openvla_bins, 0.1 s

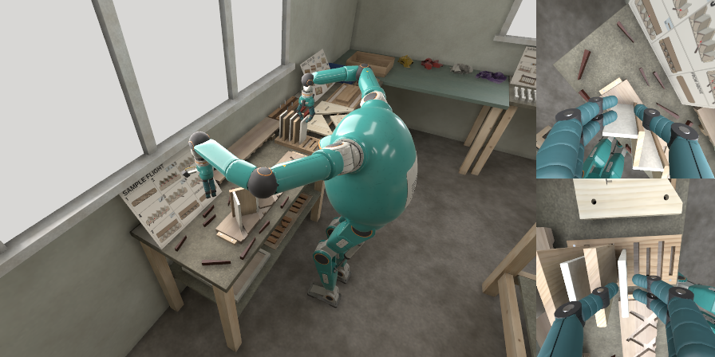R 218 -351 1757, 1 75 66, 86 33 -39, 19, tips 0 -19 145, 12 17 146, -12 17 146. L -235 51 1187, 1 76 65, -38 -59 71, 22, tips 0 20 145, 12 -19 146, -12 -19 146. Base. Camera 1064, -1 -76 -65

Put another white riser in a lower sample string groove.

127 128 128 128 128 128 29 128 131 128 128 125 128 128 125 128 128 128 128 128 128 128 45 128 128 128 128 128 128 128 128 128 128 128 128
